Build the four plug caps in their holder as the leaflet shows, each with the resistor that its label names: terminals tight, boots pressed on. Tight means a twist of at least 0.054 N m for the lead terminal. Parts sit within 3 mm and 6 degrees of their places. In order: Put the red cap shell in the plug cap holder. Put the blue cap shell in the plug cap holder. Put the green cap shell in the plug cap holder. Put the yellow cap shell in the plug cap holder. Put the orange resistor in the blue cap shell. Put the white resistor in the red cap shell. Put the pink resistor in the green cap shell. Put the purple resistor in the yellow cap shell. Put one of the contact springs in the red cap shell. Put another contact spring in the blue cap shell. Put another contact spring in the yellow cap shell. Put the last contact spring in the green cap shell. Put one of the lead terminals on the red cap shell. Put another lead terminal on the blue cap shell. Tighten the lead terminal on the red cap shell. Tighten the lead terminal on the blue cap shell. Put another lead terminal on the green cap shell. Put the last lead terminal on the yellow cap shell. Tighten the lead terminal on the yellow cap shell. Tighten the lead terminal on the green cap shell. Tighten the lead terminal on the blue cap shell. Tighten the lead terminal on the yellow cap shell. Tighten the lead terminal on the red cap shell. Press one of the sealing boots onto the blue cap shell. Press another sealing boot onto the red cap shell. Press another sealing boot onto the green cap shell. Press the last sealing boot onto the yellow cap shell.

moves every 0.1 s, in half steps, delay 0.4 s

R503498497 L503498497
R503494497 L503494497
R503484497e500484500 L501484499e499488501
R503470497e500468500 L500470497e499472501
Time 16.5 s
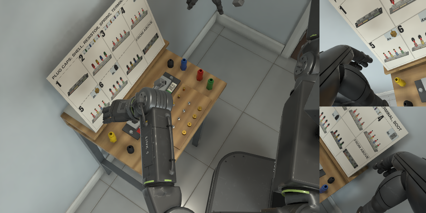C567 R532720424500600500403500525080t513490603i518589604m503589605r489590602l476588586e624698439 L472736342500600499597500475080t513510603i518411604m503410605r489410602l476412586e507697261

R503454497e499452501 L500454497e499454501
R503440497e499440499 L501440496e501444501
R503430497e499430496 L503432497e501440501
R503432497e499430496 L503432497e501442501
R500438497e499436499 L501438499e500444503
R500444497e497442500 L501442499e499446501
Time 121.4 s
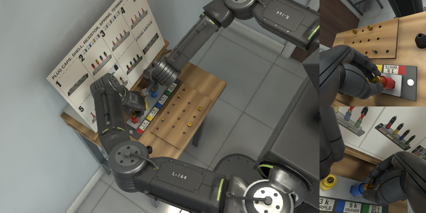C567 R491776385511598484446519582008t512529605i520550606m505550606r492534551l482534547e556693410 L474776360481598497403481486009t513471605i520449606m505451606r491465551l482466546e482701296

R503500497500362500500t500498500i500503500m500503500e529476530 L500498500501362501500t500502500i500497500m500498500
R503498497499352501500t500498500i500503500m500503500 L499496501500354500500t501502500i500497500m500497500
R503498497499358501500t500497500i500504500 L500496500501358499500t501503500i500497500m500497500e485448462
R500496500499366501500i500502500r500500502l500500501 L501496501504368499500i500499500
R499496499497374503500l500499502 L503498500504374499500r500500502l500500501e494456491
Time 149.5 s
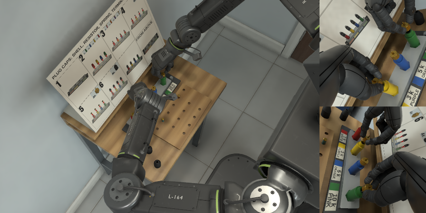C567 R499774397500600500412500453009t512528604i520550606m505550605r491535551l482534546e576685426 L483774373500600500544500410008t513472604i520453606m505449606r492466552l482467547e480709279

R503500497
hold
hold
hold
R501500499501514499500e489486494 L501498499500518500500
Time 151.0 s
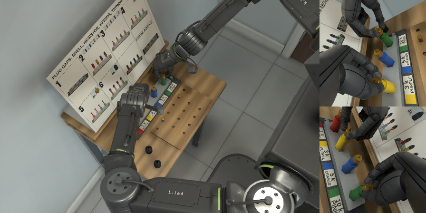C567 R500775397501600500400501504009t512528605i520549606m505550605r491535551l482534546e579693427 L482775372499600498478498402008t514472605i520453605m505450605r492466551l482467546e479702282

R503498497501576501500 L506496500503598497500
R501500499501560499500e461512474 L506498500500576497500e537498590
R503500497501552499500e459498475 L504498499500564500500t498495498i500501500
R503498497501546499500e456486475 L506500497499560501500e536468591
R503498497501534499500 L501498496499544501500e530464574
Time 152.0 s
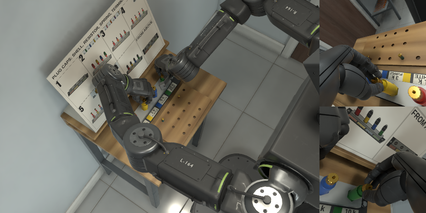C567 R499775397500600500445500583009t512528605i520549606m505550605r491535551l482534546e568701419 L482775372501600500401501484008t513472604i520452606m505450606r492466551l482467546e490704310

hold
hold
hold
L503496494
hold
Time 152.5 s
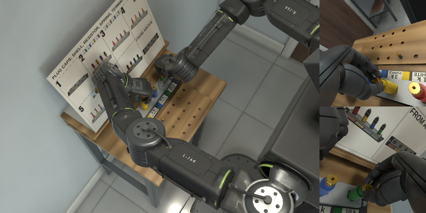C567 R499775397500600500445500584009t512528605i520549606m505550605r491535551l482534546e568701419 L482775372500600499401500486008t513472604i520452606m505450606r492466551l482467546e491704312

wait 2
R501500499500484500500t501504499i500497499m500499500e499482504 L503498497501484501500t499496499i499502499
R501502499499464499500t500502500i500499500 L503500500500464503500t499498500i500501500m500501500
R501502499496430496500t500499500i500501500m500501500 L501500499500432506500t500501500i500499500m500499500
R501502499496402493500t500499500e541464533 L501498499498404507500i500498500e450470414
R503502500494382491500t500498500i500502500m500503500 L501498499497384506500t501502500i500497500m500498500
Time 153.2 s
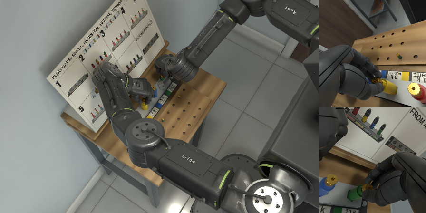C567 R499775397500600500445500584009t512528605i520549606m505550605r491535551l482534546e568700419 L482775372500600499401500486008t513472604i520452606m505450606r492466551l482467546e490704310

R501498499496376493500t500498500i500503500m500503500e524442522 L504498499496378504500t501502500i500497500m500498500e464436434
R503496500496386493500t500497500m500503500 L506498497497388503500t500503500i500497500m500497500
R500496500496400496500i500503500m500501500r500500501l500500501e484438496 L506496497497402503500t500501500i500495500r500500502l500500501
R500496500497412497500t500499499r500500502e471444484 L504498499499414501500e497444508
R497494503499428499500l500500501e478464488 L501498499497430500500t499500500i500498500m500500499r500501502l500500501e519412551
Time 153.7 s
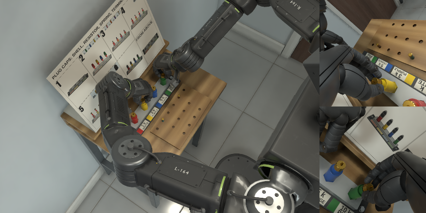C567 R499776397506600499408506538013t512526605i520551606m505552605r491535551l482534546e575692425 L482775372496600496426494434012t513474605i520450606m505448606r492466551l482467546e481697295

R496494501500444500500r500500502l500500501 L503498500499444499500r500500502l500500501
R497496500501456499500i500499499m500501500l500500501e506524503 L497496497497454500500l500500501e533426565
R500498497501460499500r500500502l500500501 L499496496496460501500r500500502l500500501e521462536
R503498497501462499500e521558510 L501498496496462501500l500500501e510484513
R501498496501462499500l501500501 L503498497497462500500l500500501
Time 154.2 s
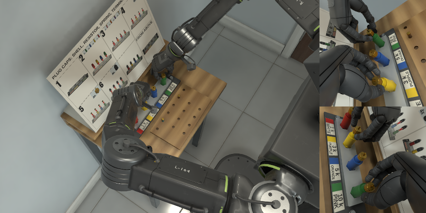C567 R499776397510600503404510472017t512524604i520555606m505553605r491534553l482534547e571682423 L483776372499600491482491402017t513475605i520445606m505445605r492466553l482467548e482678300

R503500497500454497500r500499501 L504500499497456500500e481538469
R501500496501428496500 L504500499496430499500e470576446
R501498496504400496500l500499501 L499498499494402500500l501500501
R502498493507380496500 L493496498496382499500
R504498493506372497500 L493496498494374497500e504568507
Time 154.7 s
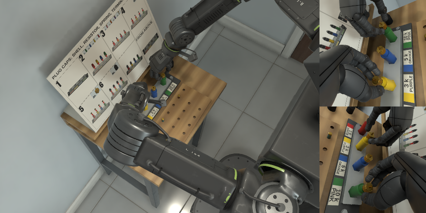C567 R499775397509599506417511446017t512524604i520554605m505554605r491534555l482534549e575691425 L482775372501599488511488401017t513475605i520446606m505445605r492466555l482467549e483675302

R504500496507370499500e430518445 L499498499494372494500
R504500496507380499500 L501500496494382494500
R503496497506416500500 L501500496497418497500
R503496497504456499500
hold
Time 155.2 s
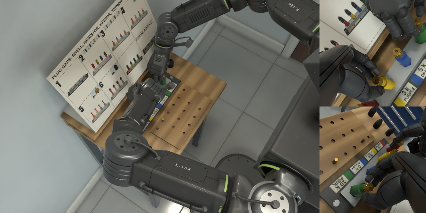C567 R499776397504599516476516404017t512524604i520554605m505554605r491533556l482533550e567700418 L482775372513599490574484435017t513475605i520446606m505445605r492466555l483467550e481689298

R501498499
hold
hold
hold
hold
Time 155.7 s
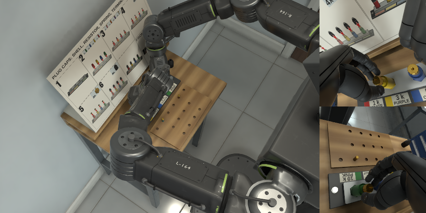C567 R499775397496598518522518404017t512524604i520554605m505554605r491533556l482533550e561700413 L482775372518598495595481474017t513475605i520446606m505445605r492466555l483467550e483692301

L501498501
hold
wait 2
Ri500501500 Lt500499500i500502500
R501498499500502500500t500504500i500497500m500496500 L501500499500502500500t500495500i500507500m500504501
R501498499500506500500 L501500499500506500500
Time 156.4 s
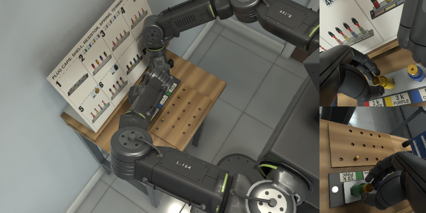C567 R499775397496598519522519404017t512524604i520554605m505554605r491533556l482533550e561700413 L482775372518598495595481474017t513475605i520446606m505445605r492466555l483467550e483692302

R501498499500512500500i500496500m500496500 L501500499500512500500t500495500i499507499m500505500
R503500497501518501500t500503500i500496500m500496500 L500498497500516500500t500500499i499502499m500506499
R503500497501528501500t500499500i500496500m500495500 L501498499500526500500t500496499i499503499m500502499
R501498499500542500500t501501500i499500500m500499500e514494514 L501498499500542500500t501493498i499504499m500502499r500500498l500500499
R500498500500576500500t501505498m500500499r500501498l501500499 L503498500500574500500m500501499l500500498e489488477
R500498503500608500500t501506499i499501500r500500497l501500498 L503498500500608500500r500500497
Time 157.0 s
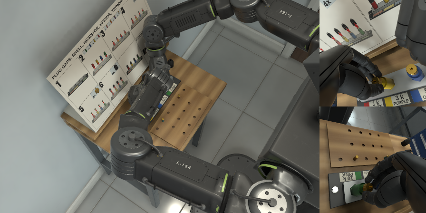C567 R499775397497598519518519403011t512527604i520551605m505551605r491533556l482533550e562700414 L482775372518598494593481470010t512473605i520451606m505449606r492466555l483467550e483692301

R500498500501632501500t501506499i500498499m500498499e546466542 L504498499501630499500l500500498e490476473
R500498500500640503500i500496499r500500498l500500498 L504498499501638499500
R500498500499634504500t501504499r500501498e515434519 L503498500503630500500
R500498500497622503500l500501499 L501498501504620501500t499494499r500499499l500499499
R503498500497614503500e490442498 L501498501504612499500
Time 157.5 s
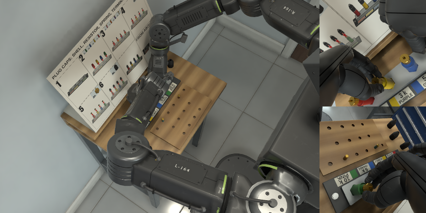C567 R499775397507598519470520407010t512528604i520551605m506550605r491534554l482533548e568696420 L482776372513598485569480430009t513472605i520451606m505450605r492466553l482467548e480689296

R503498497499610501500 L501498499504608499500
R503498497499612501500 L503498497501610499500
R501498499501622501500 L503498497501618499500
R500498503501634501500e508562503 L506498497501630499500e526550544
R500498503503642503500 L506498497501638499500
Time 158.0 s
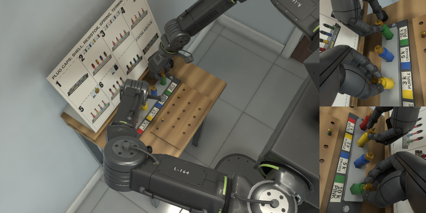C567 R499776397519598507407520468010t512527604i520550605m506550605r492534552l482534547e569684422 L482776372497598480487480403009t512472605i520452606m505450606r492466551l482466546e480692294

R503498506503646503500e478552480 L507498499501642499500
R503498503503614503500 L506498497501612499500
R503498500501568501500 L506498497501566499500
R503498497
hold
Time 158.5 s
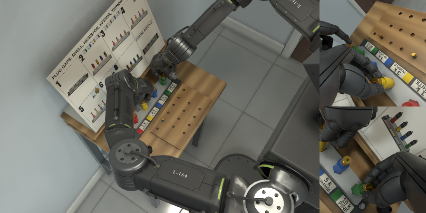C567 R499775397517598489419520554010t512527604i520550605m506550605r492534552l482534547e569691421 L482775372483598490416480450009t512472605i520452606m505449606r492466551l482466546e485702302

hold
hold
R501498499501484499500t501503500i499498500m500499500e496492499 L500498497499486501500t500496498i500502499m500502499
R501498499501464499500t500501500i500499500 L501498499499464501500t500499500i500501500m500501500
R500498497500424500500t500499500i500501500m500501500 L499498499499426501500t500501500i500499500m500499500e478490460
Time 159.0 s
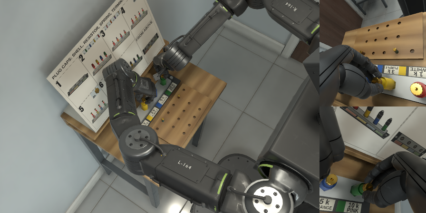C567 R499775397510598484446519582010t512527604i520550605m506550605r492534552l482534547e566693419 L482775373482598498403482486009t512472605i520452606m505449606r492466551l482466546e487703307

R501500496499388499500t500499500i500502500m500502500 L500498500501390501500t500502500i500498500m500498500
R500500494499362499500t500498500i500502500m500503500e528474520 L499498499501366501500t500502500i500497500m500497500e464470437
R501498496499354501500i500502500 L500498500501356499500t500502500i500497500m500497500
R500496497497360503500i500502500m500502500r500500501 L500498500503362497500t500503500i499495500m500497500r500500501l500500501
R499496499499368504500m500502500l500500501 L501498499503370497500t501502500m500499500r500500502l500501502e487434487
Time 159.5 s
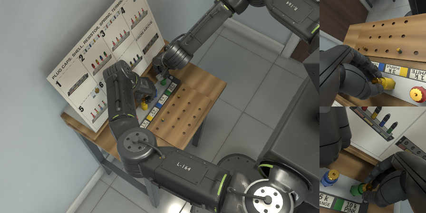C567 R499775397515598487427520565011t512526605i520551606m506550605r492534552l482534547e569690421 L482775373482598492410480461011t512473605i520451606m505448606r492466551l482466546e484701301

R499496499499374504500t501500500r500500502e511540503 L503498497503376500500t501500499i500498499l500501502e492454494
R500496497497372503500l500500501 L503498497501376499500r500500502l500501502e497484497
R501498496497368500500r500500502l500500501 L501498499503372500500
R504498496497360500500l500500501 L499496499503364500500m500501499r500500502
R504500493496354501500l500500501 L497498500503356503500l501500501
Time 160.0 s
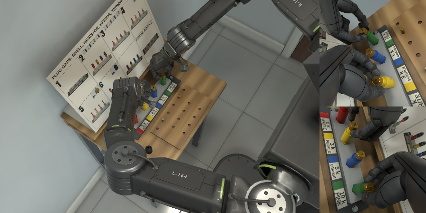C567 R499776397520598506406521473016t512525605i520554606m506554605r492534552l482534547e572688423 L482776372496598480483479404019t512477605i519445606m505445606r492466553l482466548e480690294

R504498493496348501500r500500501e437530447 L497498497501352501500e518528538
R504498496497362500500e431514444 L497498497500364503500e523518550
R503496497499406501500 L501498496500408503500
R501496499500452500500 L503498497500452503500
hold
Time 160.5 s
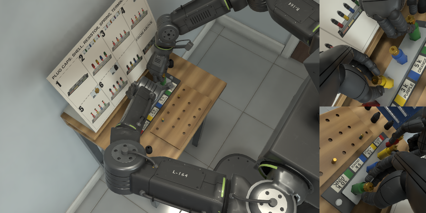C567 R499776397507598519471520406017t512525605i520554606m506554605r492534555l482534549e567700418 L482776372514598486569480431017t513475604i520445605m505446605r492466555l482467550e481694296

hold
hold
R501500499503504500500t500502500i500498500m500499500l501499501 L501500499500504500500
R501500499501508501500t500506500i500494500m500495500 L501500499500508500500t500496500i500504500m500504500
R503500500500512500500i500494500 L501500499500512500500
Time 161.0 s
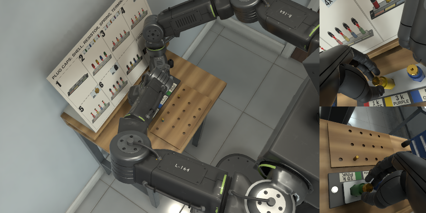C567 R499775397496598518522518404017t512525605i520554606m506554605r492534555l482534549e561700413 L482775372518598495595481474017t513475604i520445605m505446605r492466555l483467550e483695300

R503498497500518500500t500506500i500493500m500494500 L501498499500516500500i500504500m500504500
R501498499500528500500t500502499i499497499m500498499 L501498499500526500500i500504500m500505500
R501498499500542500500t501507497i499496498m499498498r500500499 L501498499500542500500t500501500i500505500m500499500e493490487
R500500500500576500500r500500498l500500498 L501498501500574500500t500497499i499501499m500501499
R500500500501608501500t501507498m500498499e543480539 L503498500500606500500t500494498i499500499r500500498l500500498e488478470
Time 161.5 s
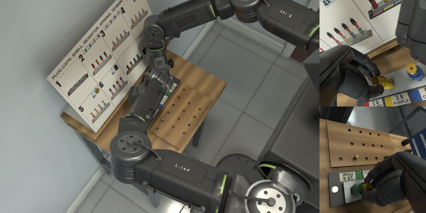C567 R499775397497598519518519403010t512527605i521550606m506551606r492534555l482533550e562700414 L482776372518598494593481470011t513473604i520448605m505449605r492466555l483467550e482695300

R500498500501632501500r500500498l500500498 L503498500500630500500m500503499
R500498500500642503500 L504498499501640499500t500495499i500501500r500500497l500500498
R500498500499638501500t502506499r500500498l500501498e517436520 L503496500503636500500i500503500l500500498
R500498500497632503500e504440510 L501496501504628499500m500502500r500500498
R503498500499626501500e501458504 L501496501504622499500t498496499l500499499
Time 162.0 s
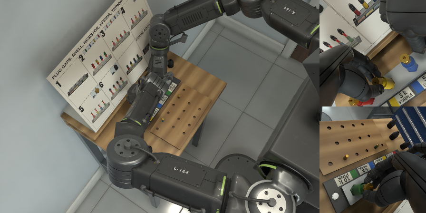C567 R499776397507598519470520407009t512528604i521549606m505550605r492534554l482533548e569697420 L482776372513598486569480430010t513472604i520449605m505450605r492466554l482467549e480691295

R503498500500626503500 L503498500504622499500
R503498500500628503500 L504498499501626499500
R500498500500636503500 L506498497501634499500
R501498501501642504500 L506498497501640499500e533544557
R500498503503648503500 L506498497501644499500
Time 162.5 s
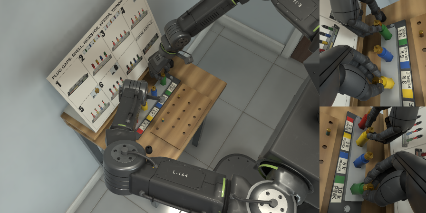C567 R499776397520598506406521473009t512528605i521549606m506550605r492534551l482534546e572687423 L482776372496598480483480404010t513472604i520450606m505450605r492466552l482466547e480694293

R501498501503630503500 L506498497501628499500
R503498500503588500500e473518478 L506498497501584499500
Rt503506498
hold
hold
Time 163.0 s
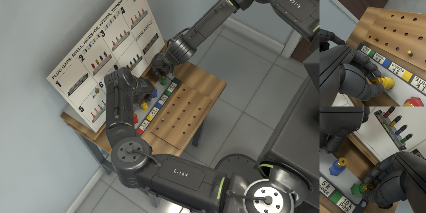C567 R499776397515598487426520564009t512528605i521549606m506550605r492534551l482534546e569693421 L482776372482598492410480461009t513472604i520450606m505450605r492466551l482466547e486703303

hold
R501498499500484500500t502505499 L500498497499486501500t499497499i500501499
R500498497500464500500t501502500i499499500m500499500 L500498497500466500500t500499500i500501500m500501500e489492486
R500498497500424500500t500499500i500501500m500501500 L500498500500426500500t500501500i500499500m500499500
R501498496500386500500i500501500m500502500e525480520 L500498500500390500500t500501500m500499500
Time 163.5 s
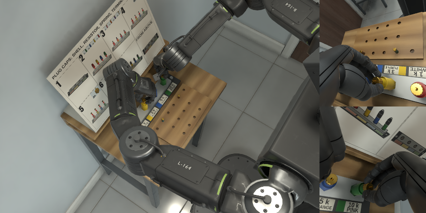C567 R499776397511598484447519582009t512528604i521549606m506550605r492534551l482534546e566694419 L482776373481598497403481486009t513472604i520450606m505450606r492466551l482466547e488704306

R501498496500362500500t500498500i500502500m500502500 L499498499500366500500t500502500i500498500m500498500
R501498496499352501500t500498500i500502500m500503500 L499498499500356500500t500502500i500497500m500497500e470458443
R500498497499358501500t500497500i500502500m500503500 L500498500503362500500
R499496499497366503500t500498500m500501500 L500498500503370500500t501500500i500497500m500498500r500500501
R499496499497372503500i500502500r500500501l500500501 L501498499504376499500t500499500l500500501
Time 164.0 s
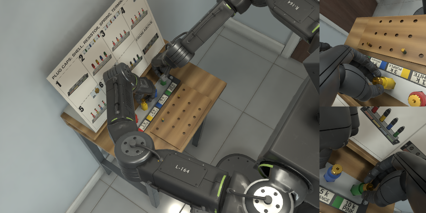C567 R499776397518598491415520549012t513527605i521551606m506552605r492534551l482534546e571691422 L482776373484598488419480445012t513474604i520449606m506449606r492466551l482466547e483701298

R500496497497372503500r500500502l500499502 L503498497503376497500t500499500i500499500r500500502
R501498496497368503500i499501500 L503496497501372499500t499500500l500500501
R503498494496360501500r500500502l501499502 L500498497501364499500t500501500i500501500r500500502l500500501
R503498494497352500500r500500502l501499502 L499498499501356501500l500500501
R504498493497348500500l500500501 L499498499503352503500r500500502l500500501
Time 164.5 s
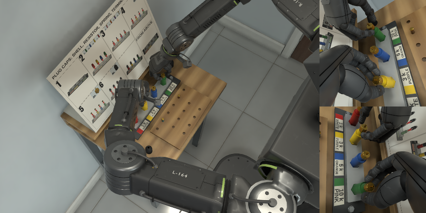C567 R499776397519598510413521455017t512524605i521554606m506554605r492534552l482534546e572691423 L482776372499598480500480402017t513475604i520445606m506446606r492466552l482466547e480689294

R506498494497362500500r500500501l500500501e433516443 L499498496500364503500e518528544
R504498496497406500500e447502457 L499498496500408503500l500501502
R501496499500452500500
R501498499 L503498497499484501500
hold
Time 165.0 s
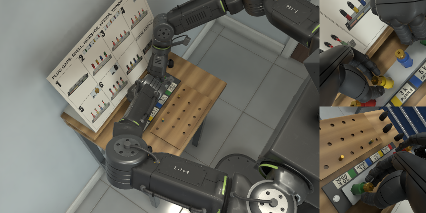C567 R499776397502598519494519402017t512524605i520555606m506554605r492534555l482533549e564701416 L482776372517598490582480447017t513476604i520446606m506446606r492466555l482466549e482693299

hold
R501498499500504500500t500502500i500497500m500499500 L503500500500504500500t500499500i500502500m500502500
R501498499500508500500t500506500i500493500m500495500 L503500500500508500500t500495500i500506500m500506500
R503498500500512500500 L501500499500512500500
R503498500501516501500t500506500i500493499m500495500 L501498499500516500500t500495500i500506500m500506499
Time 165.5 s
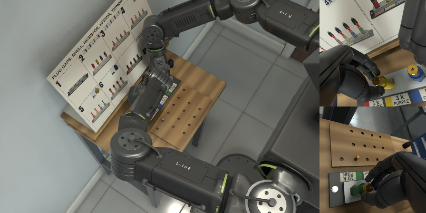C567 R499776397496598518524519405017t512524605i520555606m506554605r492534555l482533550e561701413 L482775372518598495595481474017t513476604i520446606m506446606r492466556l482467550e483693301

R501498499501526501500t500503499i500496499m500499500 L501498499500526500500t500498499i499502499m500502499
R501498499500542500500t501507498i499496499m499498499r500500499l500500499 L501498499500540500500t500494498i499503499m500503498r500500498l501500498
R501498499500576500500r500500498l500500498 L503498500500574500500i499502499e489488477
R500498500500610500500e546480539 L504498501500606500500r499500497
R500498500501634501500i499496498m500498499r500500498l501501498 L506498500501630499500t500495499l500500498
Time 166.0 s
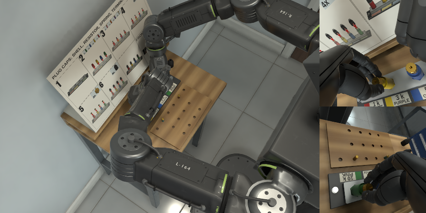C567 R499776397497598519516519403010t512527606i521549606m506550606r492534555l482533550e562700415 L482776372518598493592481467010t513473605i521451606m506451606r492466556l482467550e482693300

R500498500501644501500 L506498500501638499500
R500498500499638501500e518442521 L503496500503634500500r500499498
R500498500497628503500r500501498l500500499 L501496501506624500500
R501498499497622503500e506460506 L500498500504618499500
R504498499499620501500e508496506 L501498499504618499500
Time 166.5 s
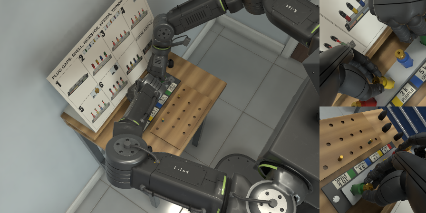C567 R499776397510598518452521415009t511528605i520549606m505550605r492534553l482533547e571696422 L483776372511598482553479418010t514473605i520450606m506451605r491466553l482467548e480689295

R503498500500624503500 L504498499503622500500
R501498501501634501500 L506498497501630499500t498495499m500501500l500499499e522554531
R500498503503642503500 L506498497501636499500
R500498503503646503500 L506498497501642499500
R501498501503638503500t503506498e459522470 L507498496501634499500
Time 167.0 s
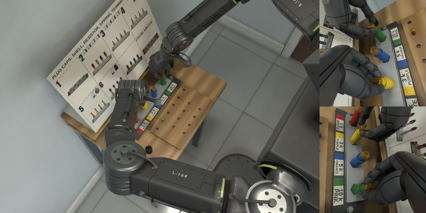C567 R500776397521598502403521487009t511528605i520549606m505550605r492535551l482533546e573689424 L482776372493598481468480407009t514473605i520450606m506451605r492465551l482467547e480696293

R503496500503596503500 L506498497501594499500
R504498499503552500500
R503498497
hold
R501498499
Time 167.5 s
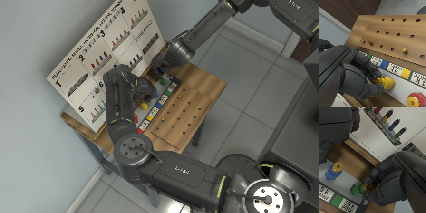C567 R499776397513598485435520574008t512528605i520549606m505550605r492535551l482533546e568694420 L482776372482598495406481473009t513473605i520450606m506450606r492465551l482466546e487703305

Rt503505499i499495499
R501498499500490500500t501502500i499498500m500499500 L503498497499492501500t500498499i500501499
R501498499500474500500t499500500i500500499m500501500 L501498499499476501500t500501500i500499500m500499500
R501498499500440500500t500499500i500501500e515488513 L501498499499442501500e482490470
R500498497500402500500t500499500i500502500m500502500 L499498499501402501500t500502500i500498500m500498500
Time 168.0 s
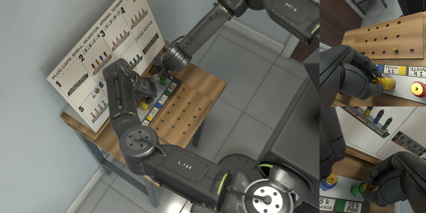C567 R499776397511598484447519582008t512528604i520549606m505550605r492535551l482533546e566694419 L482776373482598497403481486009t512473605i520450606m506450606r492465551l482466546e488703307

R500498494499370499500t500498500i500502500m500503500e528474520 L499498499501370501500t500502500i500497500m500498500e463472433
R501498496499354499500t500497500i500503500m500503500 L499498499503354500500t500503500i500496500m500496500
R501498496499354501500e513474510 L500498500503354497500i500496500
R500496497497364503500t500499500i500503500r500500501 L501496499503364497500r500500501l500500501e483434483
R499496499499372504500l500500501 L501496499503372497500t501500500i500499500r500501502l500501502e493436504
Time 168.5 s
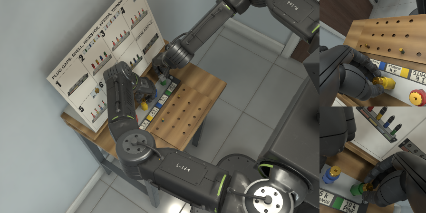C567 R499776397517598489420520556012t512526605i521551606m505551605r492535551l482533546e570691422 L482776373482598489415479451013t512475605i520449606m506449606r492465551l482466546e483701299

R499496499497376503500i500501500r500500502e507552499 L501496499503374497500t500499500i500501500r500501503
R500498497497374503500t501500500i499500500r500499502l500500501 L503498497501374499500m500501500l501501502
R504500496496366501500r500499503l500500501 L501498499503368500500r500500502
R504498496496358501500r500500502l500500501 L500498497501358501500r500500502l500500501
R504498496497350500500i500499500r500500502l500500501e440534450 L497498497501350501500l500500501
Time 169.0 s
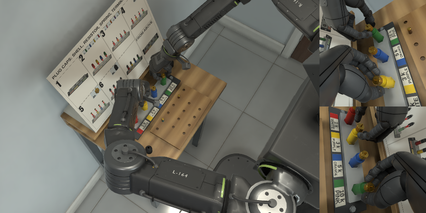C567 R499776397519598509410521462018t512524605i521555606m505554605r492535552l482533547e572690423 L482776372498598479496479402019t513477605i520444606m506445606r492466552l482467547e480688295

R503498494499348501500l500499502 L497498497500348503500
R503496494499382501500 L500498497500382503500
R504498496500430500500 L501498496500430503500
R504498499
hold
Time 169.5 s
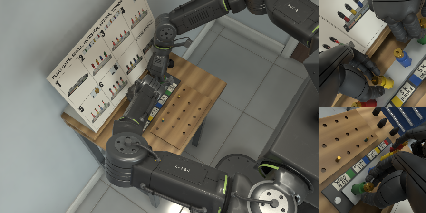C567 R499776397504598519483520403017t513524605i520555606m505554605r492534555l482533548e566701417 L482776372517598489580480444017t512476605i520446606m506446606r492466555l482467549e482691300

R501498499
R501498499500500500500
L501500499
hold
Rt500505500i500494500m500496500 Lt500494500i500505500m500505500
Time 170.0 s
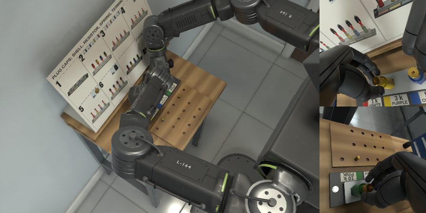C567 R499776397496598518524519405017t513524605i520554606m505554605r492534555l482532550e562702413 L482775372519598497596481481017t512476605i520446606m506446606r492466555l482467550e483693302

R501498499500504500500t500506500i500493500m500495500 L501498499500504500500t500493500i500506500m499506500
R501500499500508500500t500506500i500493500m500495500e494496497 L501498499500508500500i499507499m499507499
R501500499500514500500t500501499i500497499m500494499 L501500499500512500500t500497499m500502499
R501500499500520500500t500506498i499496498m500498499 L501500499500518500500t501493498i499503499m500503498r500500499
R501498499500530500500t501508498r500500498l501501499 L501500499500530500500t501492497r500500498l500499498
R501498499501548501500l501501498 L503498500500548500500t501493498e492490483
